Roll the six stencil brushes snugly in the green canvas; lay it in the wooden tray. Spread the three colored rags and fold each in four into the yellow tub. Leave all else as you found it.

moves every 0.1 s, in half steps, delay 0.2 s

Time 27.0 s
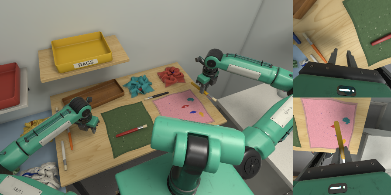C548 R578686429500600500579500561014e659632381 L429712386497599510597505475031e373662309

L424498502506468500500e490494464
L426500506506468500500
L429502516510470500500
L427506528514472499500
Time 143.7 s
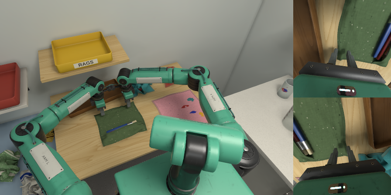C548 R475722438500600498462502592030e565653421 L439721424500600499538499408029e394656343

hold
hold
R501488482502500504540 L513490487504500500540
R502480464502500508540 L525480473506500498540
R503474444504500510540 L534472456510500496540
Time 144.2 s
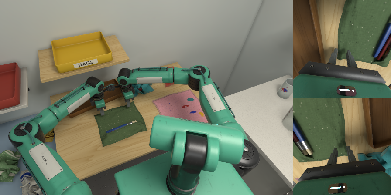C548 R475722438500600499462501592030e566653421 L438721424500600500538500408029e393656342

R507472434505500512540 L537472448512500493540
R511476429505500514530 L539478442512500491532
R517484431503500512500 L537484440510500494500
R523492431498500506500 L535492434502502494500
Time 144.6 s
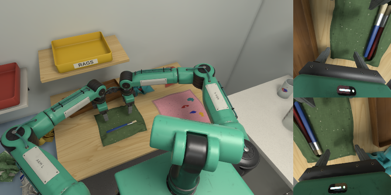C548 R475717428493600503462495592094e572651421 L445716416503600507538506408089e388655336

R528498429492500500500e518496499 L530498428494502496500
R530500426490500496500e516498499 L530500426492500496500e487500483
R529498431492498496500e510504500 L531498430492500496500e489494487
R525502443494498496500e508504502 L525500443492500496500e496498490
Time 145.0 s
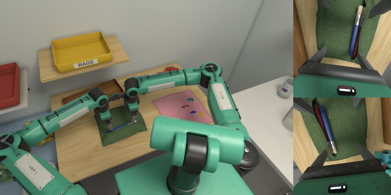C548 R480715412488599502462494592102e578650422 L452715402507599510538506408102e383656330

R520512455494500498500e502510500 L518512457
R513522473 L511522475496500498500
R507526486 L507526486
R504518494 L504516494
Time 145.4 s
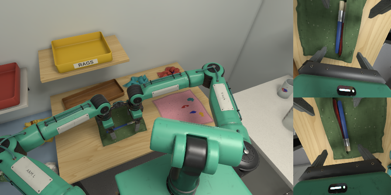C548 R485716400490599497462499592102e580650422 L457716389509599505538501408102e381656327

hold
hold
L502498498
R500500498 L502500498
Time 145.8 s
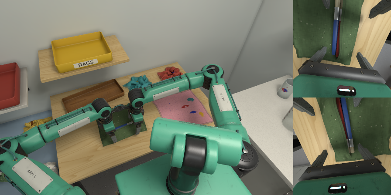C548 R486720398490599496462499593102e581652422 L458720388509599504538500408102e381658326

R500508500500498498500 L502508498500498500500
R500516500 L502516498
R500520500500496500500 L502520496502496500500
R502520500 L502520496
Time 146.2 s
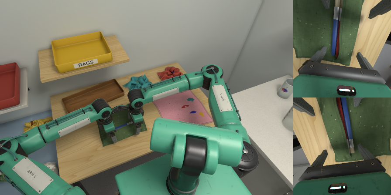C548 R486722398491600496461500592102e580653422 L458721388509599504539500408102e381658326

R502520500498496500500 L502520496500498500500
R502516500 L502518498500498500500
R502510500500498500500 L502510498
L502502498500498500500
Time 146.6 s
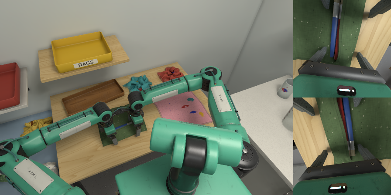C548 R485726399491599495459501591102e580656422 L458726387510599504541500409102e381661326

hold
hold
R502498498500500500494 L502498498500500500494
R502498496 L502498496
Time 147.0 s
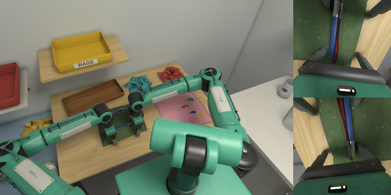C548 R486727399491599495458501591102e580657422 L458727387510599505542500409102e381662326

R502498494500502500494 L502498494500502500494
R504498492 L504498494
R504498492500500500494 L504498494500500500494
R504498494 L504498494e500496500
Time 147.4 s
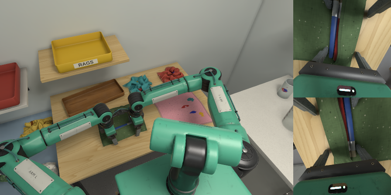C548 R486727398491599495459501591092e580657422 L458727387510599504541500409091e381662326

R504498494500502500494 L502498494500502500494e498492498
R504500494 L504498492e500498500
R506502492500500500494 L504498492500502502494e500500502
R504496494 L504496494
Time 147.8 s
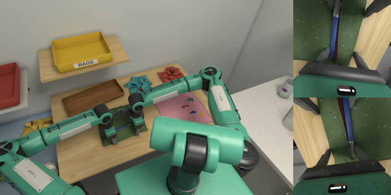C548 R486727397491599495459501591080e580656422 L459727385510599504541500409079e381661326

R504496492502502502494 L504496494500500500494
hold
R502500496500500500500 L502500494500502500494
R502500496 L502500496
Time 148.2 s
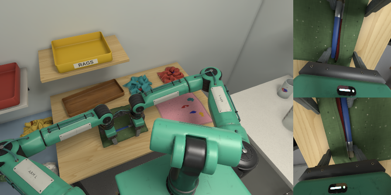C548 R487727396490599496460500592072e580657422 L459726384509599504540500408070e381661326

R502498498500500500494e498492500 L502498498500500500494
Re498494500 L504498498
R502498498
hold
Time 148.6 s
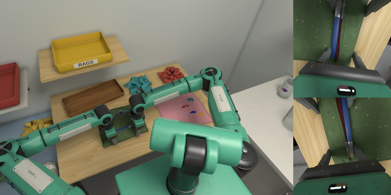C548 R487727395491599496460500591072e580656422 L459726384509599504540500408069e381660326

hold
hold
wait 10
R500496498496502498474 L502498498498502498476
R500494500494502498500 L502496498494502496500
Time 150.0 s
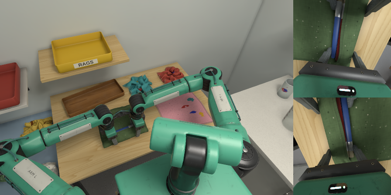C548 R487727395491599496460500591072e580656422 L459726384509599504540500408069e381660326

R500494500490502496500 L500494500490500496500
R500492502488502495500 L502494500488500495500
R500492502486502495500 L502492502486500495500
R500490502486502495500 L500492500486500495500
